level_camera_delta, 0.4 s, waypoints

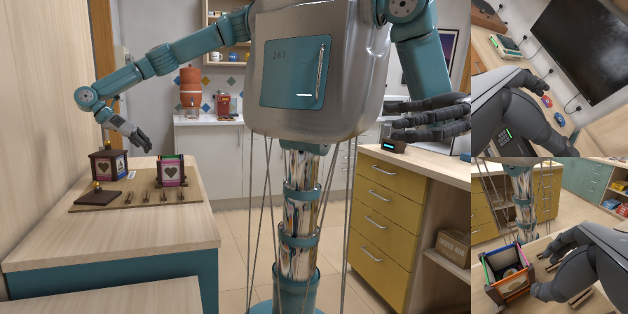R -318 210 945, 32 81 50, 77 9 -63, 44, tips 15 17 124, 24 76 125, 6 77 125. L 255 49 446, -91 15 38, 36 -16 92, 96, tips 15 12 123, 21 -106 124, 4 -106 125. Base. Camera 375, 0 25 97, 100 -1 0

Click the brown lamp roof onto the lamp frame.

R471494463488564530501t500500500i500500500m500500500 L500500500
